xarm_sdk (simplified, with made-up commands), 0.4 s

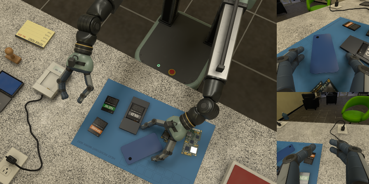R 902 -83 166, 83 22 -51, 23 -97 -3, 36, tips 0 -27 146, 12 25 146, -12 26 146. L 871 210 23, 67 -48 -56, -64 -76 -12, 111, tips 0 70 144, 12 -57 147, -12 -58 146. Camera 1165 290 1117, -37 -18 -91, -50 87 3
right.set_servo_cartesian([901.8, -82.6, 165.6, -176.3, -59.5, 10.4])
right.set_gripper_position(241)
right.move_thumb(0.0, -27.4, 145.5)
right.move_index(11.5, 25.2, 146.2)
right.move_middle(-11.5, 25.8, 146.3)
left.set_servo_cartesian([871.0, 209.7, 23.2, -168.1, -55.3, -50.0])
left.set_gripper_position(746)
left.move_thumb(0.0, 69.9, 143.8)
left.move_index(11.5, -57.5, 146.8)
left.move_middle(-11.5, -58.3, 146.3)

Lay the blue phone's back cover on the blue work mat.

right.set_servo_cartesian([902.0, -82.8, 165.4, -176.3, -59.5, 10.4])
right.set_gripper_position(243)
right.move_thumb(0.0, -27.7, 145.6)
right.move_index(11.5, 25.5, 146.3)
right.move_middle(-11.5, 25.5, 146.3)
left.set_servo_cartesian([869.1, 209.2, 29.2, -167.6, -55.1, -50.6])
left.set_gripper_position(699)
left.move_thumb(0.0, 62.1, 145.4)
left.move_index(11.5, -57.9, 146.8)
left.move_middle(-11.5, -58.1, 146.1)
